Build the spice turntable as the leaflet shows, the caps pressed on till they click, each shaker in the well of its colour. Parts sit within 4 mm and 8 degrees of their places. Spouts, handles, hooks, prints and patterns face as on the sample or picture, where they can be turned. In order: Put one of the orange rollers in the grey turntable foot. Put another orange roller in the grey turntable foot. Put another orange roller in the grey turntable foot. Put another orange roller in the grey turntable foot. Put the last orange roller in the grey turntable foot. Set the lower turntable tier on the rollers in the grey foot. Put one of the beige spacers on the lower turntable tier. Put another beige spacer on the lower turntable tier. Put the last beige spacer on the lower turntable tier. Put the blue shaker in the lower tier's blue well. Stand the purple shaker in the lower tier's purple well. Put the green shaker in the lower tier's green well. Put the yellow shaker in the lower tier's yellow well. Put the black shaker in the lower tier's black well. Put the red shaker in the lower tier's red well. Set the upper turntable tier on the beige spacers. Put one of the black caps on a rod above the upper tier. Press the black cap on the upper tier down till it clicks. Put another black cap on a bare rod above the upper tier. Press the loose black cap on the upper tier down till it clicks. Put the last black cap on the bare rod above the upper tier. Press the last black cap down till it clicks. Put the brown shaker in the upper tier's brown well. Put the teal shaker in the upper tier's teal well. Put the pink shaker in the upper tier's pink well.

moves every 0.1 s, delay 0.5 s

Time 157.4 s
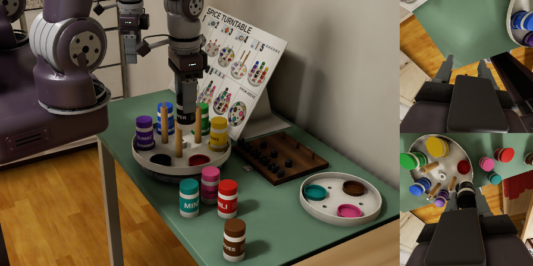C529 R492624513501600500534499406041e471503493 L454628596500600500492500400060e424513572

R493536501e514530525
R497527499e508525513 Le502499501
R499516499e502516503 Le503498502
R499507499e500508499 Le503499502
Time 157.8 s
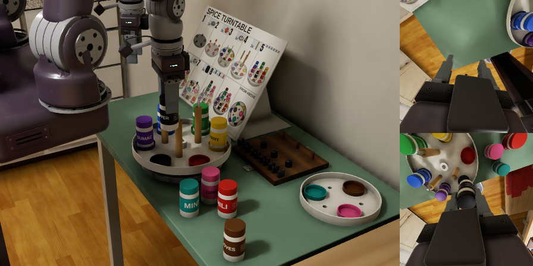C529 R482628515500600499534499406041e468505497 L454628596500600500492500400060e424513572

R499503499e501504500
Re501502501
hold
hold
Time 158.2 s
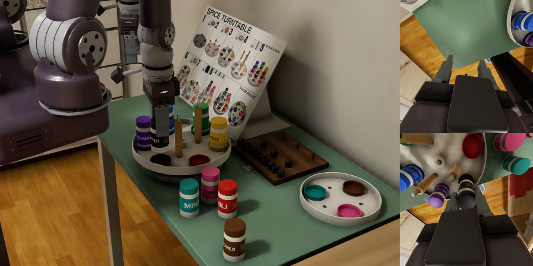C529 R478643516500600500534500406041e472516508 L454629597500600500492500400060e424513572

hold
R499504499e507503509 Le499500500
R499508499
R500510500
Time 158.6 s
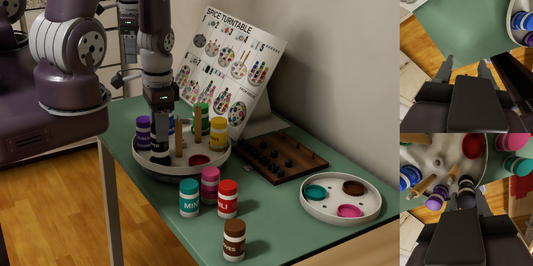C529 R477645516500600500534500406041e472519508 L454628596500600500492500400060e425512572

R500509499
R500507499
R499506499
R499504499
